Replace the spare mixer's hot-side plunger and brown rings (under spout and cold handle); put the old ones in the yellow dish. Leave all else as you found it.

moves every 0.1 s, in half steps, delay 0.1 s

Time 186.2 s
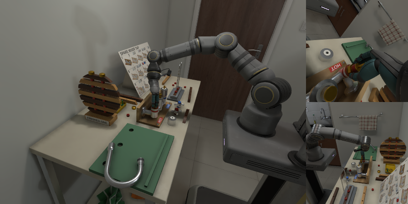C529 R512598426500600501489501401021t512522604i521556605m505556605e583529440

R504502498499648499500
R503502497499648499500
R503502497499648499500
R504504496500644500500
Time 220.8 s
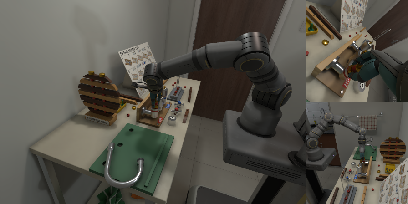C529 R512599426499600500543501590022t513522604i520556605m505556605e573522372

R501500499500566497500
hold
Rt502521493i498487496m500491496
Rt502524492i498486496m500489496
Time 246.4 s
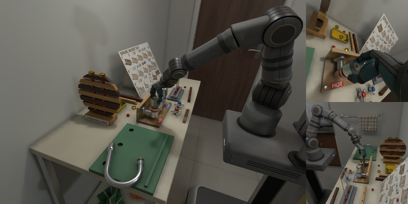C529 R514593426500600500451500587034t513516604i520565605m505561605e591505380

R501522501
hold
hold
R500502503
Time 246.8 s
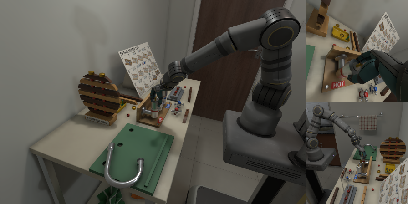C529 R514597427500600500451500587034t513516604i520565605m505561605e589506379

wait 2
Rt501508499i499493499
Rt500503500i500498500m500499500
Rt500499500i500501500m500501500
Rt500499500i500501500m500502500
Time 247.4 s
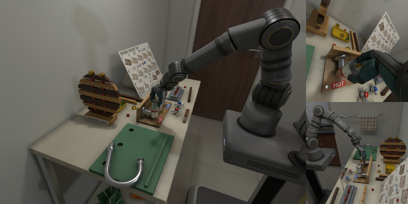C529 R514597427500600500451500587035t513516604i520565605m505561605e589506379

Rt500498500i500502500m500503500
Rt500498500i500502500m500503500
Rt500494500i500506500m500507500
Ri500505500m500507500
Ri500502500
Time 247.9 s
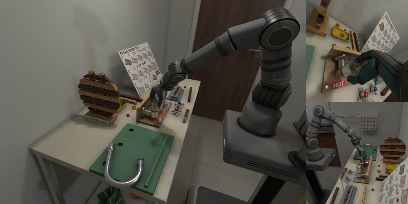C529 R514597427500600500451500587045t513511605i520570605m505567605e589506379

hold
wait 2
R500494500
R500466500
R500434503
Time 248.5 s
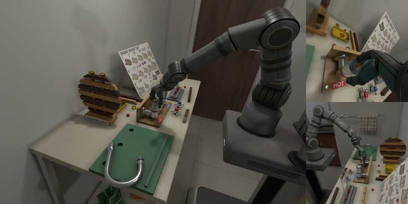C529 R514597427500600500451500587050t513508605i520571605m505571605e589506379

R502404507
R505394513499494499500
R510416528499472499500
R516450539499448499500
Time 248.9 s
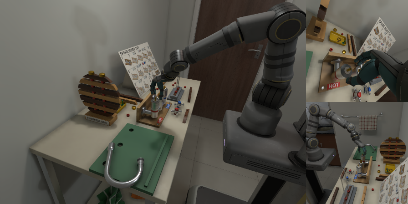C529 R514584427500600500451500587050t513508605i520571605m505571605e596501383

R519482547500436500500
R519498547500436500500
R517504543500440500500
R519504539500446500500
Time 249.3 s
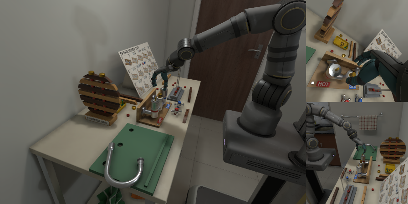C529 R517578434500600499424501565050t513508605i520571605m505571605e605497395

R517504535501450501500
R518504530501454501500
R520504529500454500500
R521504527500452500500
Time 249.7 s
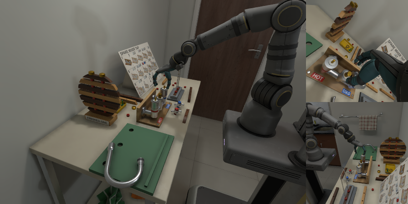C529 R520579439500600499410501544050t513508605i520571605m505571605e607497398

R524506524500446500500
R527506524500442500500
R535506521501432501500
R543506518500424503500
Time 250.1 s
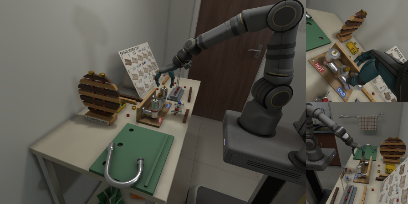C529 R524580443501600500402501517050t513508605i520571605m505571605e606497401

R550508511500418503500
R555512505500416500500
R555518499500418500500
R551528495500420500500
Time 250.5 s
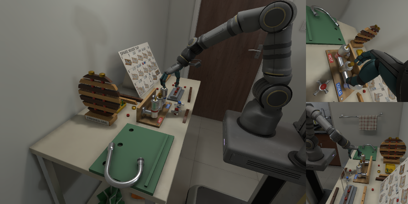C529 R533582445500600500405500468050t513508605i520571605m505571605e602499405

R546548494500428500500
R541568494499442499500
R534594496499462499500e443528526
R527610497e440534527
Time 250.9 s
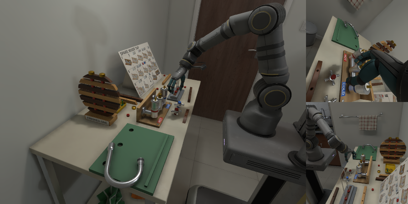C529 R540588444500600501422501437050t513508605i520571605m505571605e597501409

R518612498
R510600498
R506570500
R503540500
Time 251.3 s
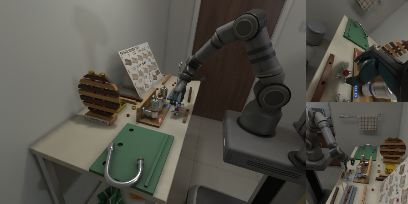C529 R543607444501600500428500431050t513508605i520571605m505571605e586508414

hold
R500506500
hold
hold
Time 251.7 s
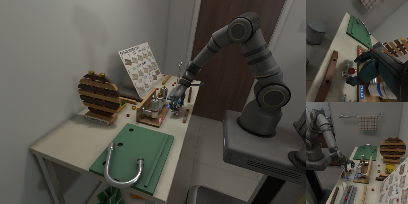C529 R543611444501600500428501431050t513508605i520571605m505571605e585509415

hold
R499520501500498500500t500504500i500497500m500497500
R499540501500498503500i500498500m500499500
R499550501t501513499i499494500m500495499
R500542500t500502500i500497500m500497500
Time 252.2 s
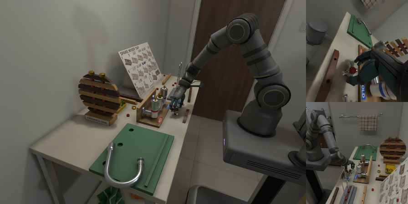C529 R543613444500600500428500431046t513511605i520569605m505569605e584510416

R500526500t500509499i499495500m500495500
R500512500t499497500i500499500m500499501
hold
Ri500501500
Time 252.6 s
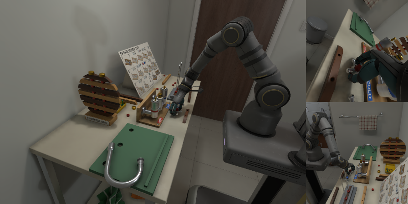C529 R543619444499600500428500430034t513518604i520564605m505565605e582513418

Rt500497500
hold
Rt500505500i500495500m500494500
Rt500505500
Ri500495500m500494500
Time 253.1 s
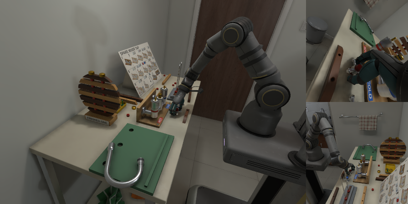C529 R543619444499600500428500430038t512514604i520564605m505564606e582513418

Rt500504500i500495500m500494500
Ri500495500m500494500
Rt500504500i500495500m500494499
Rt500504500i500495500m500494499
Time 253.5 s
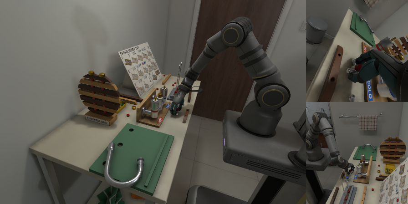C529 R543619444499600500428500430025t512519604i520557605m505556606e582513418

Rt500504500i500495500m500495500
Rt500499500i500495500m501500500
Ri500494500m500501500
Rt500503499i500499499m500498499
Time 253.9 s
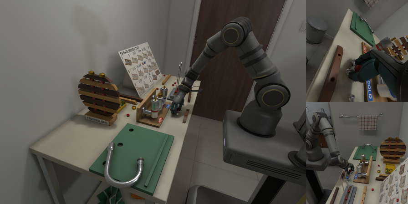C529 R543619444499600500428500430020t512521605i520552606m505552606e582513418

Rt501513497i500497498m499493498
Rt502520494i499494497m499490496
Rt502519495i499493498
R500482500
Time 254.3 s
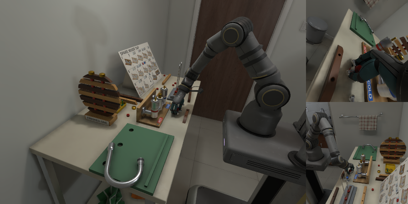C529 R543619444499600500428500430016t513522604i520551605m505552605e582513418

R499452501i499493498
R496418499t501517495
R493392496
R484380491t501519494i498491497m500490496
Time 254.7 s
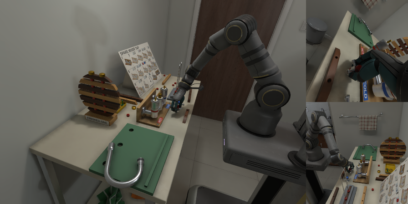C529 R543613444499600500428500430016t513523604i520551605m505552605e585510416

R475376485t502521493i498490496m500489495
R458382478499508499500t502524492i498489496m500488495
R442392468499522499500
R423412457500534500500
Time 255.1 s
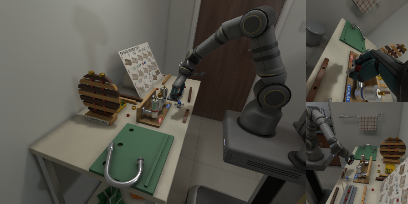C529 R539593442499600500428500431015t513523604i519550605m506551605e594502410

R409436446500540500500
R398458439500542500500
R394472438500544500500
R406490446499538501500
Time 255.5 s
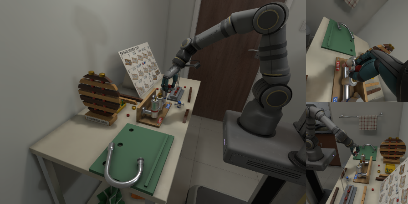C529 R526581434500600501415501447015t513523604i520550605m506552605e599500404

R432516462e471508481
R461532478499512501500
R483530492
R494518497501502501500
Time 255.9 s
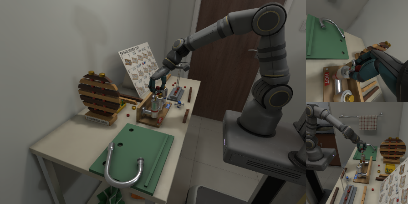C529 R513583426500600500408500462015t513523604i520550605m506552605e594501401

hold
hold
hold
hold
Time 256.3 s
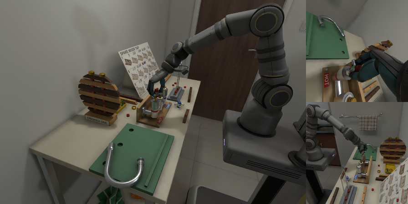C529 R512584426500600501407500462015t513523604i520550605m506552605e594501401

R499504501
R499506501
R499508501
R500508500
R500510500
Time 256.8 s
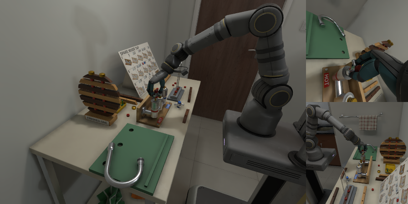C529 R512586426500600501407500462015t513523604i520550605m506552605e593501401

R500510500
hold
hold
hold
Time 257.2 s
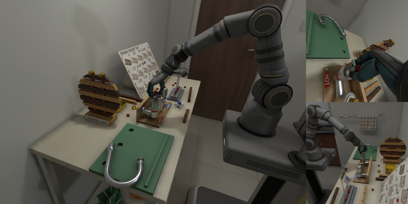C529 R512587426500600501407500462015t513523604i520550605m506552605e593502401

hold
R499510501t504534483i498484493m498482490
R499520501t506543474i496479490m498477486
R499526501t506543473m498477486
R499526501t506545472i494479490m498475486
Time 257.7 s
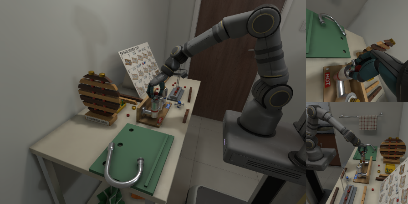C529 R512589426500600501407500462014t513524604i522548604m505551605e591502401

R500524500
R500526500
R500528500i495478489m498476486
R499526501
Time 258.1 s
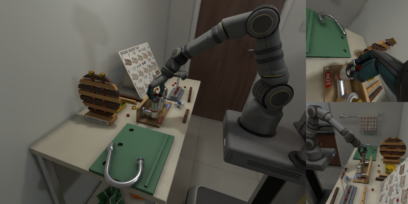C529 R512590426499600501407499462014t513524604i521549605m506551605e591502402

hold
hold
R499516504500504497500
R499506504500510497500
R499500504500512497500
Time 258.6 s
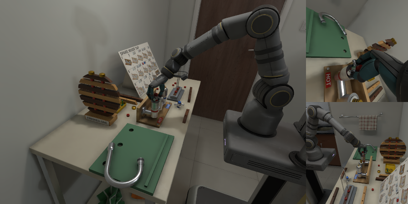C529 R512590425499600501407499463014t512524604i519549605m505551605e591502402

R499494504500512500500
hold
R499494504500506500500
hold
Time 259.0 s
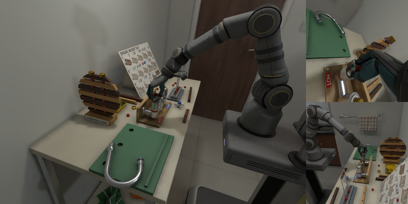C529 R512590425500600500405500467014t511524604i519549605m505551605e592502401

hold
hold
hold
R499496504t504526490i498488495m499486494
Rt499500500i500499500m500499500
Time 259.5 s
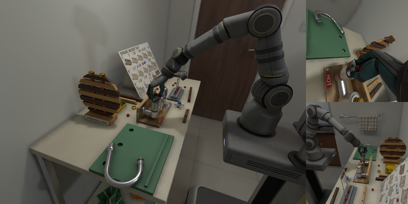C529 R512590425500600500405500468014t511524604i519549605m505551605e592502401

Rt500499500i500501500m500501500
R499496504t500499500i500502500m500502500
Rt500499499
Rt500499499i500502499m500502499
Rt501494499i500509499m500508499
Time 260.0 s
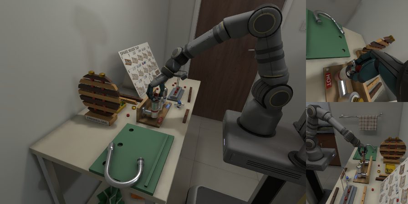C529 R512590425500600500405500469020t511520604i519552605m505554606e592502401

Rt501490500i500516500m500515499
Rt501490501i500515501m500519499
Rm500512499
Rt501497500m500503500
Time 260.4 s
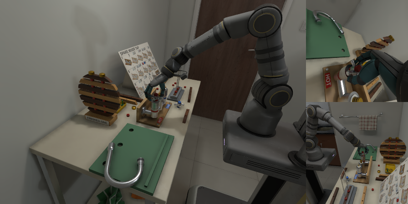C529 R512589426500600500405500469047t512510605i519568605m505572604e593502401

Rm500497501
hold
hold
hold
hold
